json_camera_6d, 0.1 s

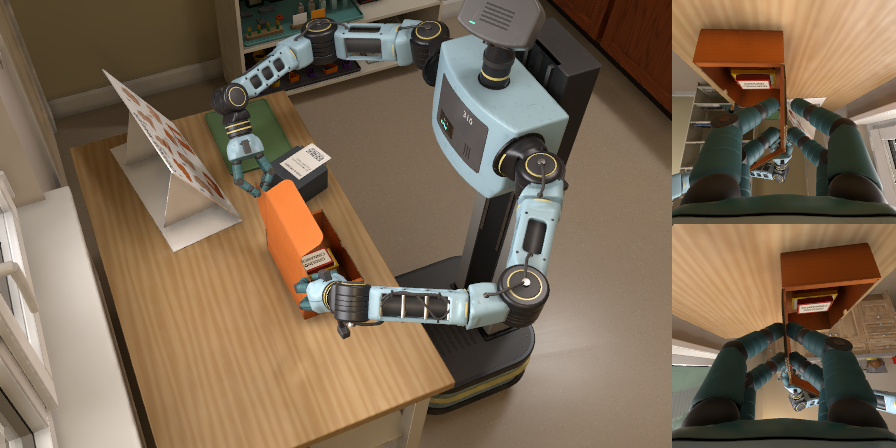R -183 -76 1740, 28 95 14, 93 -30 20, 0, tips 18 -5 130, 19 8 131, -19 12 129, -19 -2 129. L -48 133 1559, -35 -4 93, -89 33 -32, 11, tips 19 14 131, 19 -13 131, -19 -13 131, -19 11 131. Base. Camera 1477, 1 -63 -77
{"right": {"position": [-0.183, -0.076, 1.740], "rotation": [-0.228, -0.074, 0.971, 0.934, -0.299, 0.197], "gripper": 0.000, "thumb": [0.018, -0.005, 0.130], "index": [0.019, 0.008, 0.131], "middle": [-0.019, 0.012, 0.129], "ring": [-0.019, -0.002, 0.129]}, "left": {"position": [-0.048, 0.133, 1.559], "rotation": [0.292, 0.945, 0.148, -0.888, 0.325, -0.324], "gripper": 0.011, "thumb": [0.019, 0.014, 0.131], "index": [0.019, -0.013, 0.131], "middle": [-0.019, -0.013, 0.131], "ring": [-0.019, 0.011, 0.131]}, "base": [0.000, 0.000, 0.000]}

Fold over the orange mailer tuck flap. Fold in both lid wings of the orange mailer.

{"right": {"position": [-0.183, -0.076, 1.740], "rotation": [-0.229, -0.073, 0.971, 0.934, -0.299, 0.197], "gripper": 0.000, "thumb": [0.018, 0.006, 0.125], "index": [0.019, -0.012, 0.120], "middle": [-0.019, -0.001, 0.123], "ring": [-0.019, 0.010, 0.122]}, "left": {"position": [-0.047, 0.132, 1.572], "rotation": [0.309, 0.939, 0.153, -0.872, 0.344, -0.349], "gripper": 0.003, "thumb": [0.019, 0.010, 0.131], "index": [0.019, -0.008, 0.131], "middle": [-0.019, -0.008, 0.131], "ring": [-0.019, 0.005, 0.131]}, "base": [0.000, 0.000, 0.000]}
